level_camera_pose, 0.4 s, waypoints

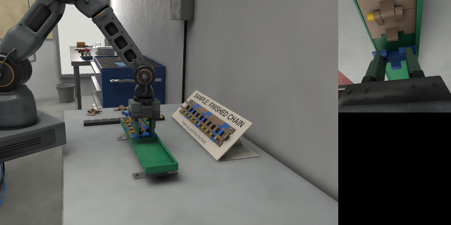R -76 368 999, -1 100 0, 95 1 31, 42. Base. Camera 459, 1 29 96, 100 -2 0
R481592500499600500595501531042 B500500500

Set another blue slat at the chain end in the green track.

R481593499499600500595501530032
